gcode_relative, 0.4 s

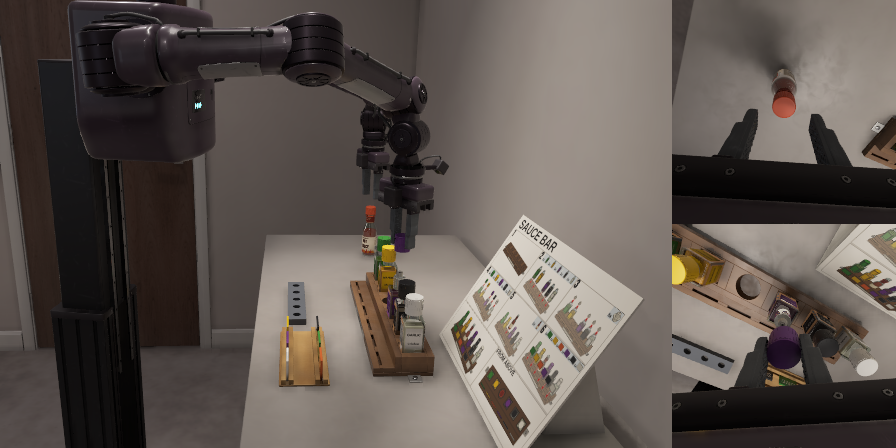R 533 32 1074, 0 0 -100, 68 -73 0, 31. L 450 535 1055, 0 0 -100, 51 -86 0, 52. Base. Camera 502 -1122 1432, -9 96 -27, 99 10 3

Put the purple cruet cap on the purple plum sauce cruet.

T1 G91 G1 X-2.2 Y0.9 Z-24.3 A0.0 B0.0 C0.0 S0.1
